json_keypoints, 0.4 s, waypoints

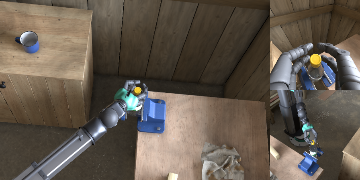R 827 -661 1174, 77 -44 -46, -50 -86 0, 7, tips 18 -12 145, 18 12 144, -18 21 147, -18 -20 147. Camera 121 -580 2679, 42 -4 -91, 7 -99 7
{"arm": {"points": [735.0, -607.5, 1229.4, 833.9, -648.9, 1173.8, 820.1, -672.6, 1173.7], "thumb": [18.4, -11.7, 144.8], "index": [18.4, 11.7, 144.3], "middle": [-18.4, 21.4, 146.9], "ring": [-18.4, -19.7, 146.8]}}

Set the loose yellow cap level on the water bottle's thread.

{"arm": {"points": [759.9, -579.4, 1228.9, 833.4, -656.5, 1172.7, 817.7, -668.9, 1172.8], "thumb": [18.4, -8.0, 143.4], "index": [18.4, 6.0, 142.3], "middle": [-18.4, 6.5, 141.9], "ring": [-18.4, -4.7, 141.6]}}
